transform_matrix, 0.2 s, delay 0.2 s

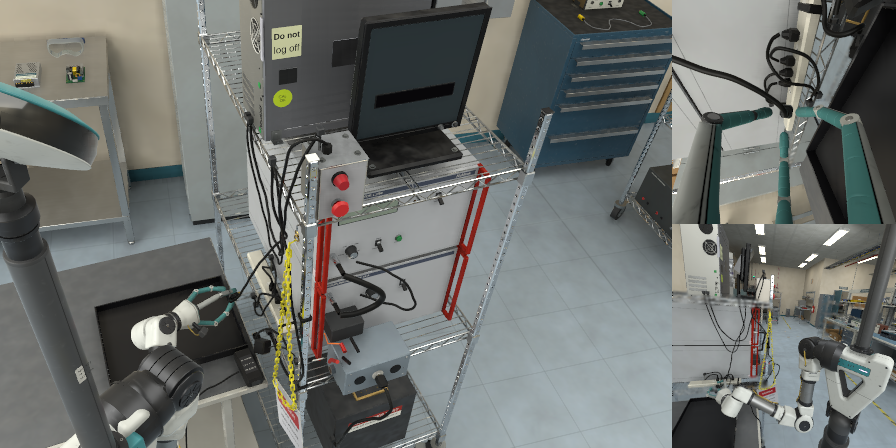R 317 -681 111, -11 -96 -25, 54 15 -83, 41, tips 0 -27 199, 23 14 200, -23 14 199. Base. Camera -616 267 1608, 38 -63 -67, -82 -57 6
matrix: -0.837 0.536 -0.108 0.317 0.223 0.153 -0.963 -0.681 -0.500 -0.830 -0.247 0.111; gripper: 0.041; thumb: 0.000 -0.027 0.199; index: 0.023 0.014 0.200; middle: -0.023 0.014 0.199
base: 0.000 0.000 0.000

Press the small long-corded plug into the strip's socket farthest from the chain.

matrix: -0.849 0.497 -0.180 0.312 0.223 0.026 -0.975 -0.682 -0.480 -0.867 -0.133 0.107; gripper: 0.038; thumb: 0.000 -0.025 0.199; index: 0.020 0.011 0.199; middle: -0.020 0.012 0.199
